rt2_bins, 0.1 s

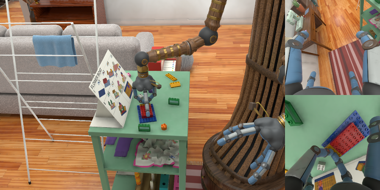R 596 -273 799, 0 1 -100, 94 -35 -1, 0, tips 0 -9 174, 140 0 162, 0 7 172, -137 0 165. L 589 491 1041, 71 -27 -65, -29 -95 8, 195, tips 0 110 179, 110 0 179, 0 -110 179, -110 0 179. Base. Camera 1195 1072 1869, -33 -75 -57, -90 44 -7

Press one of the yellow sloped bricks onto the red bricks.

0 127 129 128 128 128 128 233 128 126 129 129 128 127 128 130 129 128 128 128 128 128 128 128 128 128 0 128 128 128 128 128 128 128 128 128 128 128 128 128 128 128
